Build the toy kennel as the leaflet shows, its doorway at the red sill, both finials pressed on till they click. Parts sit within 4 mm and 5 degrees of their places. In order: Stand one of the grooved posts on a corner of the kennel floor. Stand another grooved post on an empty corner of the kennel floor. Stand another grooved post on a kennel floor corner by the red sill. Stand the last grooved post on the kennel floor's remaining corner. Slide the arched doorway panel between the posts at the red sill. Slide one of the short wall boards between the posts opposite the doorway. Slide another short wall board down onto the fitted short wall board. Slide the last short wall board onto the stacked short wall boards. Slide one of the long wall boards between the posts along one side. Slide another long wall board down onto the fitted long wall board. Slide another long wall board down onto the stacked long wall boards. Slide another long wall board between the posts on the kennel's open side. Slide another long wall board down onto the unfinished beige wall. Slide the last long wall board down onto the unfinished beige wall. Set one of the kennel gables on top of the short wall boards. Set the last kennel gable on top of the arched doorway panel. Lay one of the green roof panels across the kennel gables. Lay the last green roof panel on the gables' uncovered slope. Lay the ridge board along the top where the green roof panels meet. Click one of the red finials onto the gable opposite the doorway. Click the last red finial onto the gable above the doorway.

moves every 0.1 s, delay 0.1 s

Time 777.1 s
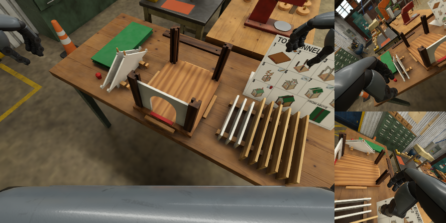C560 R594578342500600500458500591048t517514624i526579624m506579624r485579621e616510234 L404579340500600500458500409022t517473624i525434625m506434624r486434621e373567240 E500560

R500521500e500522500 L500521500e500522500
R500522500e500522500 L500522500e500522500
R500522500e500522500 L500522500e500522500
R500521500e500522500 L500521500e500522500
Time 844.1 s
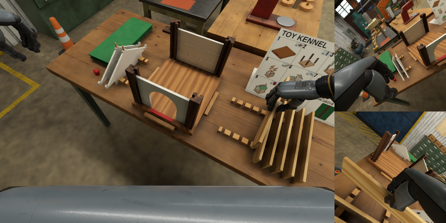C560 R597626325501600500414501550004t517536623i524556624m506556624r487554621e622523247 L404577340500600500458500409022t517473624i525434625m506434624r486434621e373566240 E500560

R500499500
hold
hold
L500499500
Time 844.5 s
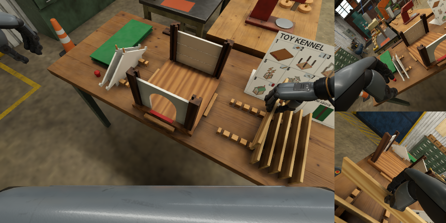C560 R597626325501600500414501550004t517536623i524556624m506556624r487554621e623524246 L404577340500600500458500409022t517473624i525434625m506434624r486434621e373567240 E500560

R499497501
R495490508
R490482517501500501500
R485473526502499502500
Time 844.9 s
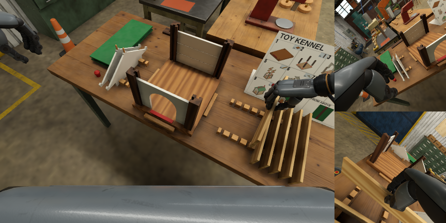C560 R594623329500600500414500550004t517536623i524556624m506556624r487554621e624527246 L405577340500600500458500409022t517473624i525434625m506434624r486434621e373567240 E500560

R482467531502499502500
R480464534502499502500
R480464534502499502500
R480464535502500503500
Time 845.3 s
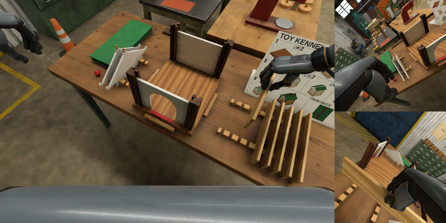C560 R586608343497600503413496549004t517536623i524556624m506556624r487554621e627543248 L405577340500600500458500409022t517473624i525434625m506434624r486434621e373567240 E500560

R479465535502500503500
R478466535502499502500
R476467535503499502500
R472471534503499503500
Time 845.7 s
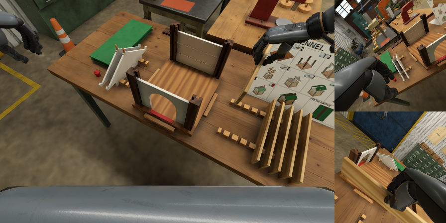C560 R576594359493600505413492548004t517536623i524556624m506556624r487554621e625553262 L405577340500600500458500409022t517473624i525434625m506434624r486434621e373567240 E500560

R467476534503499503500
R462483533503499502500
R459489532502499502500e480509537
R457495530502500503500t505539479i498474486m500491495r501492496e478507536
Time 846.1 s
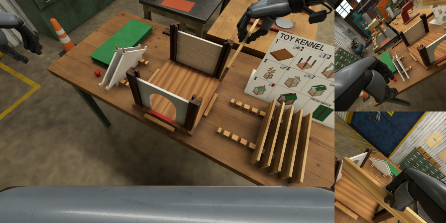C560 R560586373490599508412487546004t517536623i524556624m506556624r487554621e617559279 L405577340500600500458500409022t517473624i525434625m506434624r486434621e373567240 E500560

R456498529503500503500
R455499528503499503500
R455500528503499503500
R455500528503500502500
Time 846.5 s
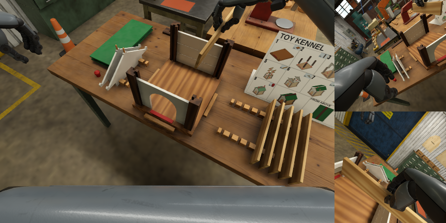C560 R541586386486598510412483544004t517536623i524556624m506555624r487554621e605562293 L405577340500600500458500409022t517473624i525434625m506434624r486434621e373567240 E500560

R456500528503500502500
R455500528503500503500
R454500525503499503500
R452500517503499503500e469497519
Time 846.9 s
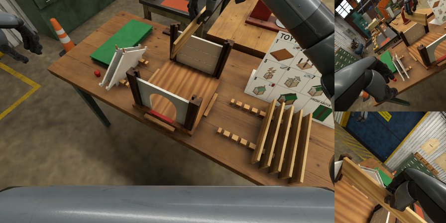C560 R521586397483598513412479543004t517536623i524556624m506555624r487554621e590563305 L405577340500600500458500409022t517473624i525434625m506434624r486434621e373567240 E500560

R451500507503500503500
R450500495503500503500
R453501486503499503500
R460506483502499503500
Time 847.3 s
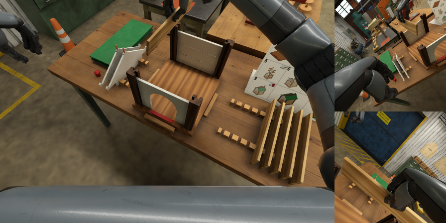C560 R499586397479596516413474541004t517536623i524556624m506555624r487554621e581564309 L405577340500600500458500409022t517473624i525434625m506434624r486434621e373567240 E500560

R470512486
R483517492501500501500
R494518497
R500511500
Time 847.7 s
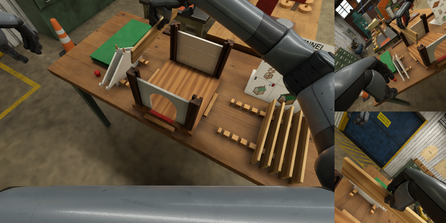C560 R490592393478596517413472540004t517536623i524556624m506555624r487554621e579568309 L405577340500600500458500409022t517473624i525434625m506434624r486434621e373567240 E500560

R501504500
R501500499
hold
hold
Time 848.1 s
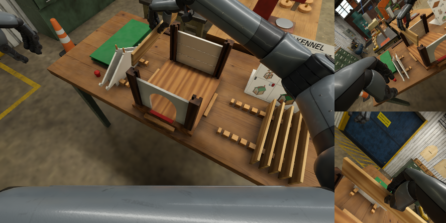C560 R490593393477596518413472540004t517536623i524556624m506555624r487554621e579569309 L405577340500600500458500409022t517473624i525434625m506434624r486434621e373567240 E500560

R501500500500500501500
R502501500500499502500
R502502499499499502500
R502502499499499502500t505538479m500492496
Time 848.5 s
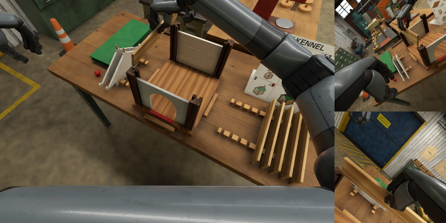C560 R491594393475595517413471540004t517536623i524556624m506555624r487554621e579569308 L405577340500600500458500409022t517473624i525434625m506434624r486434621e373567240 E500560

R501502499500499502500
R500503499500499502500
R500504499500499501500
R501504499
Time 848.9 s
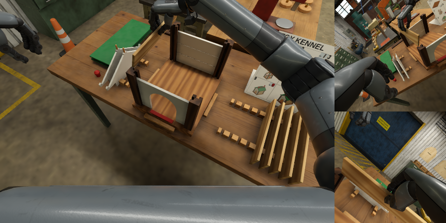C560 R491596393473595516413469539004t517536623i524556624m506555624r487554621e579571308 L405577340500600500458500409022t517473624i525434625m506434624r486434621e373567240 E500560

R501503499501499499500
R501502498
R501502497499498500500
R500503497498498501500
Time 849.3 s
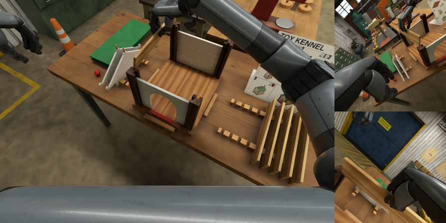C560 R491597392473595516412469537004t517536623i524556624m506555624r487554621e580571307 L405577340500600500458500409022t517473624i525434625m506434624r486434621e373567240 E500560

R499503499498499501500i498473485
R499503500498500501500
R500502500
R501502499499500501500
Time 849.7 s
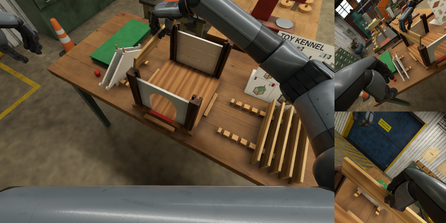C560 R491598392472595513413469537004t517536623i524556624m506555624r487554621e579572307 L405577340500600500458500409022t517473624i525434625m506434624r486434621e373567240 E500560

R501501499499501501500
R502500499
R502500499499501499500
R500500500498502498500
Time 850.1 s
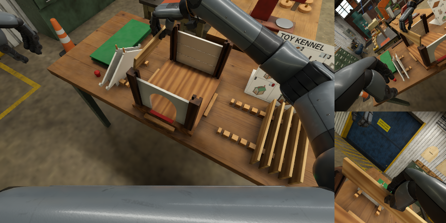C560 R491599391471595512413469539004t517536623i524556624m506555624r487554621e579572307 L405577340500600500458500409022t517473624i525434625m506434624r486434621e373567240 E500560

R496500503496501493500
R493501505494500488500
R491502506493499487500
R491503505493500488500
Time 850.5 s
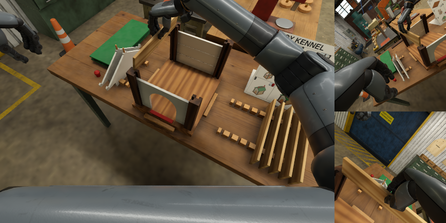C560 R489600393485599504410485541004t517536623i524556624m506555624r487554621e572566312 L405577340500600500458500409022t517473624i525434625m506434624r486434621e373567240 E500560

R495502503
hold
hold
hold
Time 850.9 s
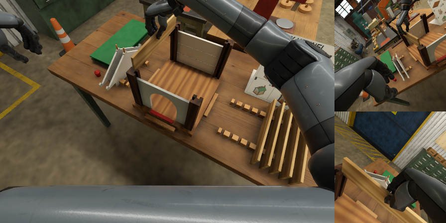C560 R488600394491600501410491542004t517536623i524556624m506555624r487554621e567564313 L405577340500600500458500409022t517473624i525434625m506434624r486434621e373567240 E500560

R499501500499500498500
R497503501498500496500
R496505501498500495500
R498509501498500496500
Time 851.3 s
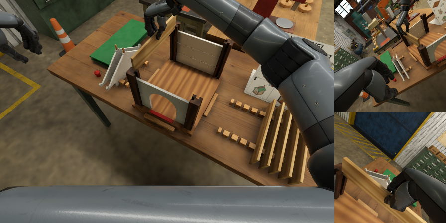C560 R488602394496600499409497542004t517536623i524556624m506555624r487554621e564562314 L405577340500600500458500409022t517473624i525434625m506434624r486434621e373567240 E500560

R500518501
R500528500
R501534500e498511497
R500536500t505538480m500493497
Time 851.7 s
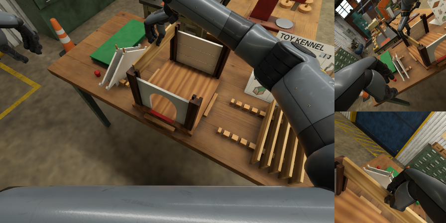C560 R488613394497600498409498542004t517536623i524556624m506555624r487554621e562566313 L405577340500600500458500409022t517473624i525434625m506434624r486434621e373567240 E500560

R500537500
R500537499
R500536499
R500537500
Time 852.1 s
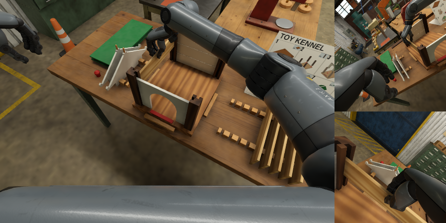C560 R488629394497600498409498542004t517536623i524556624m506556624r487554621e558572312 L405577340500600500458500409022t517473624i525434625m506434624r486434621e373567240 E500560

R500537500
R500535500
R500530500
R500525499
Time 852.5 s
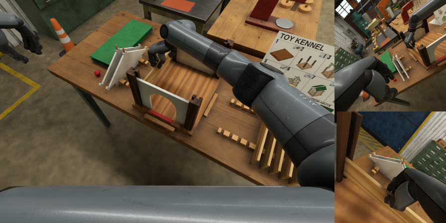C560 R488644394497600498409499542004t517536623i524556624m506556624r487554621e551576310 L405577340500600500458500409022t517473624i525434625m506434624r486434621e373567240 E500560

R500517500
R500511500
hold
R500501499
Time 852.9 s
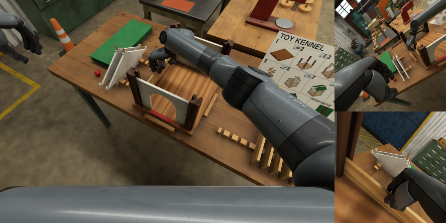C560 R488650394497600498409499542004t517536623i524556624m506556624r487554621e546577309 L405577340500600500458500409022t517473624i525434625m506434624r486434621e373567240 E500560

hold
hold
hold
Rt504538480i498472484
R500499501
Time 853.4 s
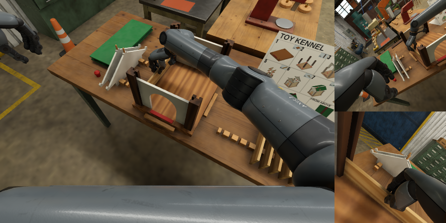C560 R488650394497600498409499542004t517536623i524556624m506556624r487554621e547577309 L405577340500600500458500409022t517473624i525434625m506434624r486434621e373567240 E500560

hold
hold
hold
Rt502521492i499485493m500496498r500496498
Rt499500500i500499500m500499500r500499500
